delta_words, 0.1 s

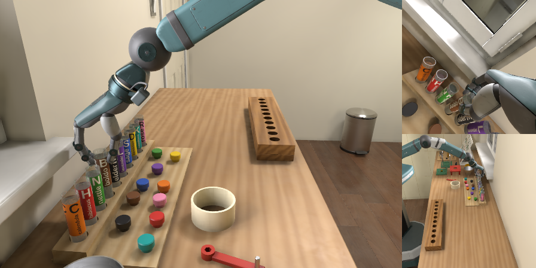R -205 274 537, 0 100 0, -100 0 0, 19, tips 15 30 124, 24 64 125, 6 64 125. Base. Camera 394, -1 39 92, 100 1 0

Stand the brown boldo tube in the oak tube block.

R right 9 up 29 away 4 tipaway 0 close 15t501516495i499491498m500492497 B500500500
